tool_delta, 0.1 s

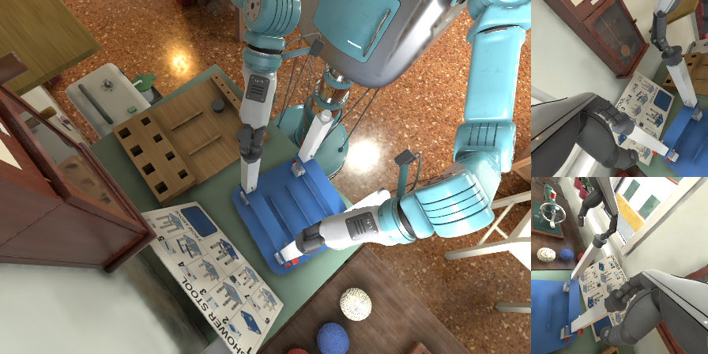R 21 543 278, -1 100 -3, -25 -3 -97, 58, tips 15 10 124, 21 83 125, 4 83 125. L 152 543 74, -2 100 -1, 96 2 26, 57, tips 15 -11 124, 21 -82 125, 4 -83 125. Base. Camera 1732, 7 95 32, 100 -7 0

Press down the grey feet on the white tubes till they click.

R498500522503500500499t500500500i500500500m500500501 L499499520497500500500t500500500i500500500m500500500 B500500500
